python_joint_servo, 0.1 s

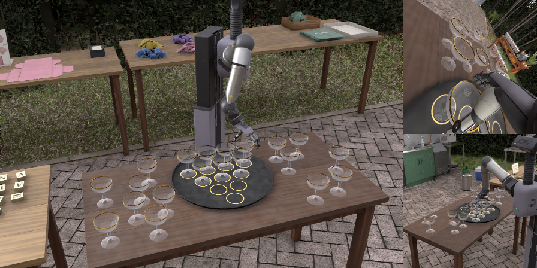R joints 142 38 -60 117 -79 46 28, 266 -471 111, -3 0 -100, 99 -11 -3, 81, tips 12 -21 97, 18 101 97, 3 100 99, -11 100 96. Torso joints 772. Base. Camera 719 -2039 1055, -35 80 -48, 92 39 -3
arm.servo_j([2.481, 0.670, -1.047, 2.039, -1.377, 0.808, 0.489])
arm.gripper.move(0.081)
arm.move_thumb(0.012, -0.021, 0.097)
arm.move_index(0.018, 0.101, 0.097)
arm.move_middle(0.003, 0.100, 0.099)
arm.move_ring(-0.011, 0.100, 0.096)
torso.move(0.772)
base.move(0.000, 0.000, 0.000)

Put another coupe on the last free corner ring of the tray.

arm.servo_j([2.539, 0.599, -1.116, 2.050, -1.445, 0.817, 0.604])
arm.move_index(0.018, 0.100, 0.097)
arm.move_middle(0.003, 0.101, 0.099)
arm.move_ring(-0.011, 0.101, 0.096)
base.move(0.000, 0.000, 0.001)
